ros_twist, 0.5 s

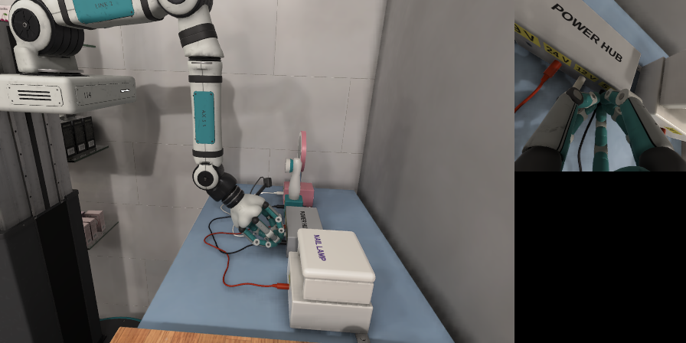R 635 -42 44, 72 -1 -69, -22 -95 -22, 8, tips 0 -12 145, 11 -4 145, 6 9 145, -7 12 146, -12 -6 146. Base. Camera 610 -741 467, -4 95 -32, 100 6 4

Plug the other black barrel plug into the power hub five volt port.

twist: {linear: {x: -0.015, y: 0.000, z: 0.028}, angular: {x: 0.00, y: 0.00, z: 0.00}}
gripper: {position: 0.023}
thumb: {thumb_x: 0.000, thumb_y: -0.017, thumb_z: 0.004}
index: {index_x: 0.021, index_y: -0.007, index_z: 0.003}
middle: {middle_x: 0.013, middle_y: 0.017, middle_z: 0.004}
ring: {ring_x: -0.013, ring_y: 0.020, ring_z: 0.006}
little: {little_x: -0.023, little_y: -0.007, little_z: 0.005}
cmd_vel: {linear: {x: -0.001, y: 0.000}, angular: {z: -0.001}}
